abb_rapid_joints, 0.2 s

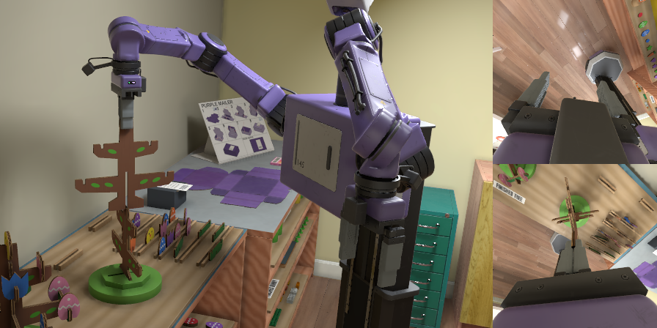R joints 134 39 62 83 82 119 -5, 533 -232 1234, 0 0 -100, 2 -100 0, 5. L joints 155 -14 -57 118 53 -74 -48, 333 484 1149, 0 0 -100, 0 -100 0, 94. Torso joints 818. Base. Camera 922 1194 1560, -44 -86 -27, -90 44 6
T_ROB_R: MoveAbsJ [133.8,39.3,61.5,82.6,81.6,119.1,-4.6], vmax, fine, tool0;
T_ROB_R: g_MoveTo 5.4;
T_ROB_L: MoveAbsJ [155.2,-13.8,-56.7,117.8,52.5,-74.2,-47.8], vmax, fine, tool0;
T_ROB_L: g_MoveTo 94.0;
Set_torso [817.9];
Set_base [0.0,0.0,0.0];

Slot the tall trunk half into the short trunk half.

T_ROB_R: MoveAbsJ [132.6,40.1,61.7,84.0,81.6,117.3,-3.0], vmax, fine, tool0;
T_ROB_R: g_MoveTo 0.3;
T_ROB_L: MoveAbsJ [155.2,-13.9,-56.6,117.7,52.6,-74.3,-47.7], vmax, fine, tool0;
